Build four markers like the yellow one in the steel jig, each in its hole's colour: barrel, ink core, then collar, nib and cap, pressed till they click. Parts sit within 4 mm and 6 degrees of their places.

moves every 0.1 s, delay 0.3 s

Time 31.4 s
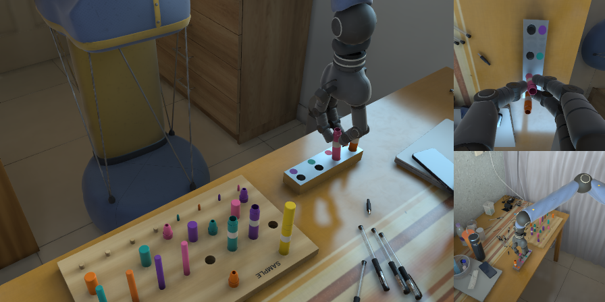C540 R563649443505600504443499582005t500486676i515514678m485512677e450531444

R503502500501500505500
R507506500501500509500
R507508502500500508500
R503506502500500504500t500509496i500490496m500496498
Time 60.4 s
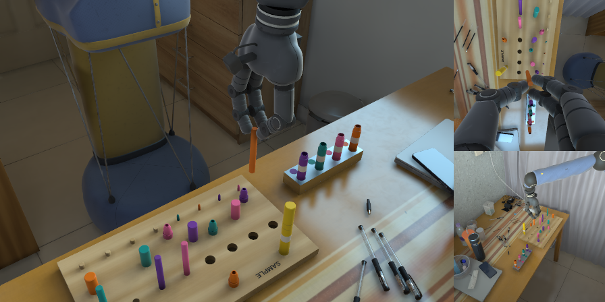C540 R517608399492600505443491582001t500487677i515513678m485509677e423501444

R541501538
R541501538
R542501538
R542502538
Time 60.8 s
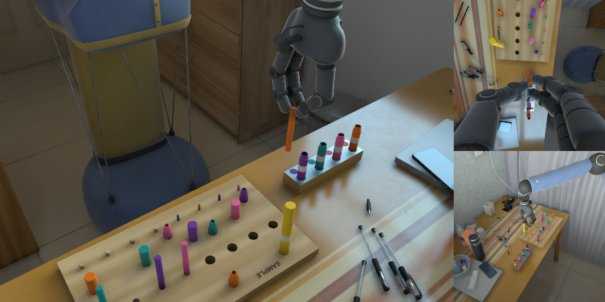C540 R534609415492600506443491582001t500487677i515513678m485509677e436502451

R541503538
R541504538e537507529
R541506537e538505534
R540506536e537510533
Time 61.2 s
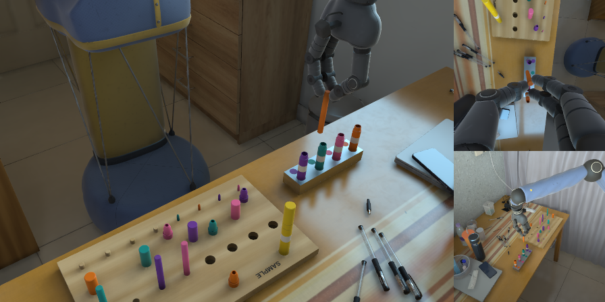C540 R552610431492600506443491582001t500487677i515513678m485509677e451505459

R536509533e533518525
R529511527
R519513518
R511513511
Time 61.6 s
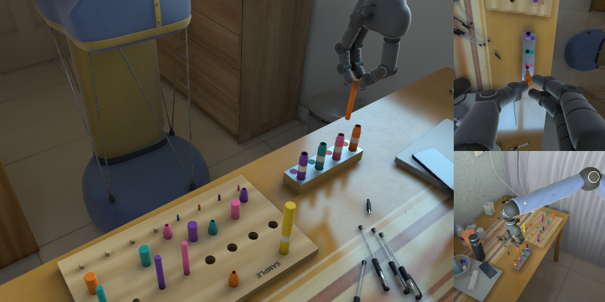C540 R570613446492600506443491582001t500487677i515513678m485509677e467507472

R504509505
R500504502
R498501500
hold
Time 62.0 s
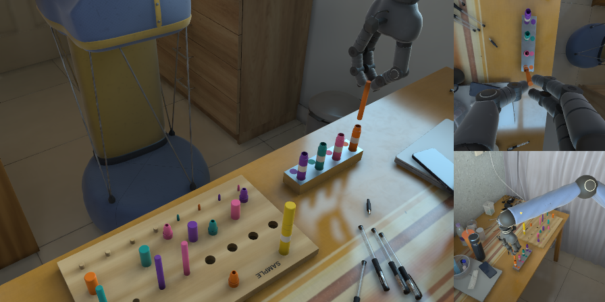C540 R578619453492600506443491582001t500487677i515513678m485509677e475514478

R499500501
hold
hold
hold
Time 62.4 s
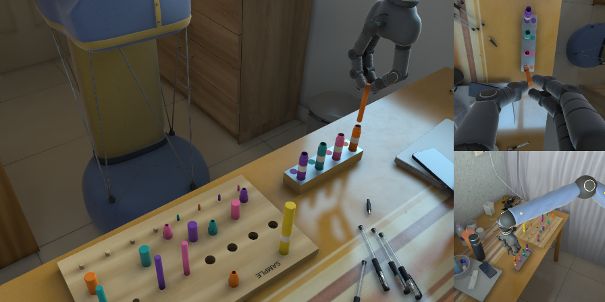C540 R577620453492600506443491582001t500487677i515513678m485509677e475514477

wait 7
R499499501
hold
hold
R499500501
R499501500
R499503500
R499503501
R499504501
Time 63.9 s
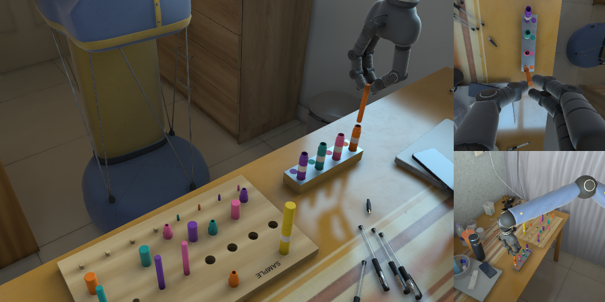C540 R577621453492600506443491582001t500487677i515513678m485509677e475515477

R499504501
R500504501
R500503501
hold
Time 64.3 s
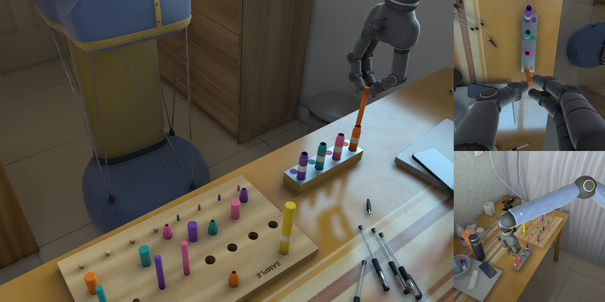C540 R577623453492600506443491582001t500487677i515513678m485509677e475516476

hold
hold
R499502501
R499507501
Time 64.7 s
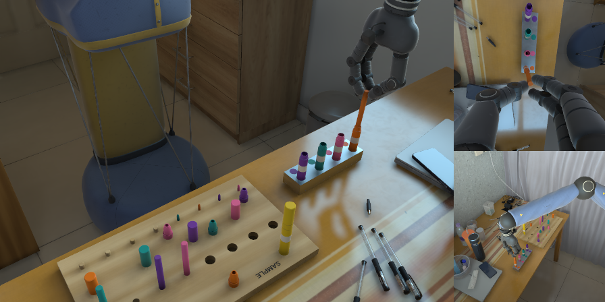C540 R577624453492600506443491582001t500487677i515513678m485509677e475517476

R499513501
R500518502
R499525502499500499500
R499529502
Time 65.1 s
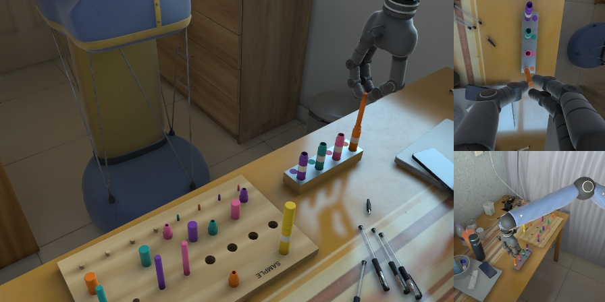C540 R577627453492600506443491582001t500487677i515513678m485509677e475517475

R499528501
R500524501500500500500
R499518501
R499511501t500502499i500497499
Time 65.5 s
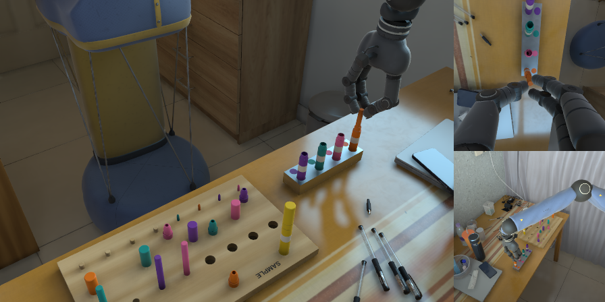C540 R577638453493600505443492582001t500487677i515513678m485509677e475523472

R499505501t500501500i500499500
R499502501t500499500i500501500m500501500
Rt500498500i500502500m500503500
Rt500496500i500503500m500504500
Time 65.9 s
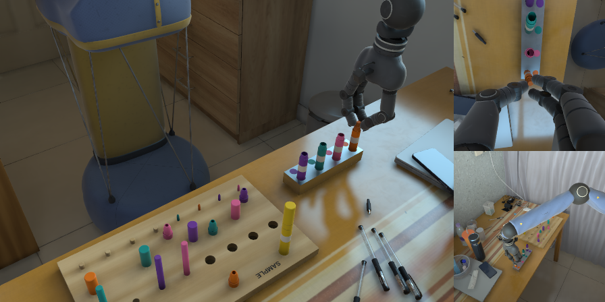C540 R577645453493600505443492582001t500487677i515513678m485509677e476528470

Rt500495500i500504500m500505500
Rt500494500i500506500m500507501
Rt500496500i500503500
Ri500501500
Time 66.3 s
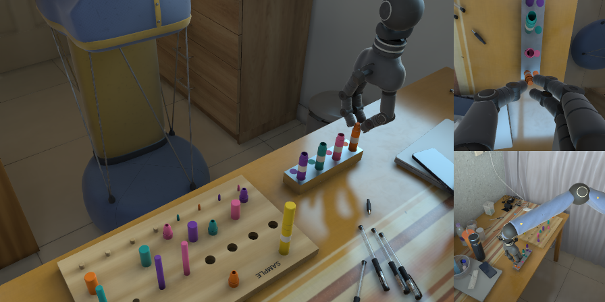C540 R577646453493600505443492582007t500484677i515516678m485512677e476529470

R500498501i500499500m500502500
R500495501
R499490500t500501500
R497482498
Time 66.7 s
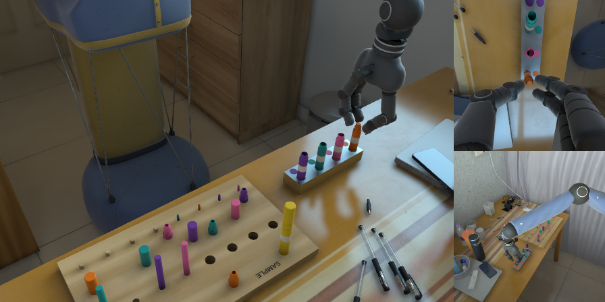C540 R577646453493600505443492582017t500480677i515520678m485517678e476529469

R493477495
R482478486
R471481476
R464486469
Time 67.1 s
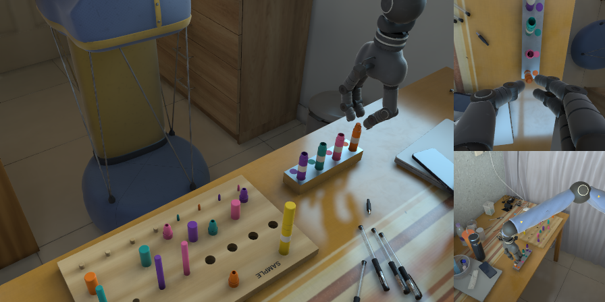C540 R577641452493600505443492582016t500480677i515519678m485518678e475526470

R462490466e471488478
R461492464
R460494465
R460496465
